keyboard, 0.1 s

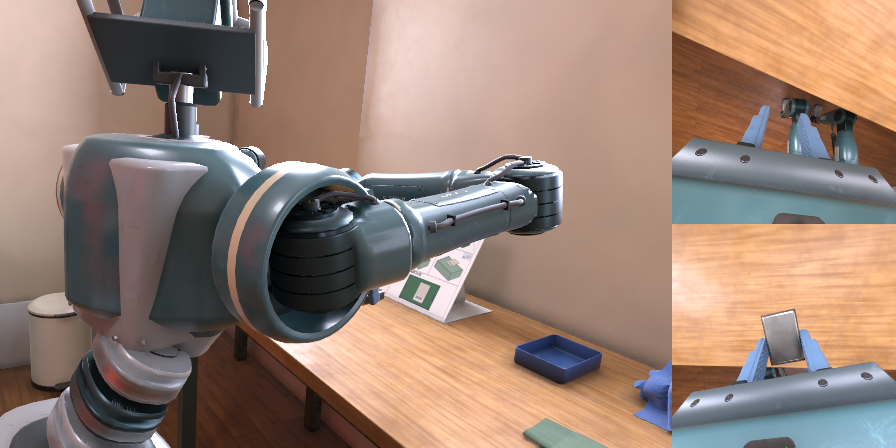R 73 299 891, 26 93 27, 73 0 -68, 44. L -177 298 1067, 0 100 0, 72 0 -69, 40. Base. Camera 1226, 2 19 98, 100 -8 0

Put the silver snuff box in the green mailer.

R> x4 B 1 13 -0.1
